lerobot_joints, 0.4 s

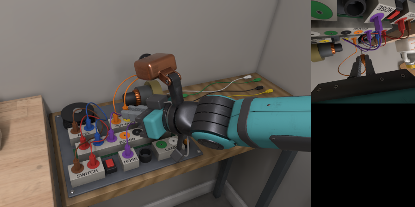R joints -36 -16 136 140 12 -144, 517 368 109, 67 66 -34, -70 72 0, 13. Camera 52 408 461, 80 -18 -57, -18 -98 5
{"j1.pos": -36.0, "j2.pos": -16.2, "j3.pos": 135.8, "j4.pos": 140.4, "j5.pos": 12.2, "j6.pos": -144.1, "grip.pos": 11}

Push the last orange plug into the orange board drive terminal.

{"j1.pos": -36.7, "j2.pos": -13.3, "j3.pos": 138.9, "j4.pos": 159.0, "j5.pos": 17.9, "j6.pos": -162.3, "grip.pos": 0}
